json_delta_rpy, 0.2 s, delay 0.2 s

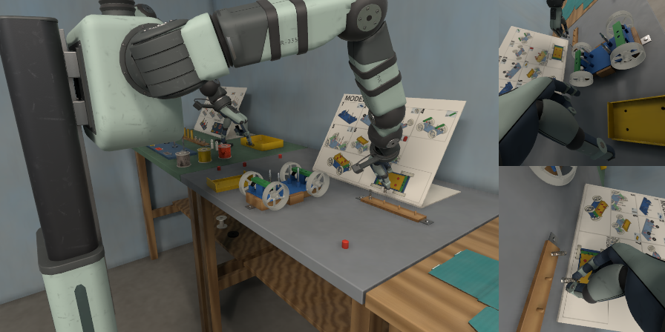R 617 -220 66, 38 -16 -91, 50 86 6, 0, tips 13 30 105, 13 47 105, 5 37 61, -9 34 54. L 420 203 141, 0 2 -100, -54 84 2, 61, tips 12 10 103, 13 -89 104, 6 -37 63, -8 -34 56. Base. Camera -120 -728 374, 51 81 -28, 84 -54 -4

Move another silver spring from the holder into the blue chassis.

{"right": {"position": {"x": -20.3, "y": 33.0, "z": 11.4}, "rotation": {"roll": 0.0, "pitch": 0.1, "yaw": -4.9}}}
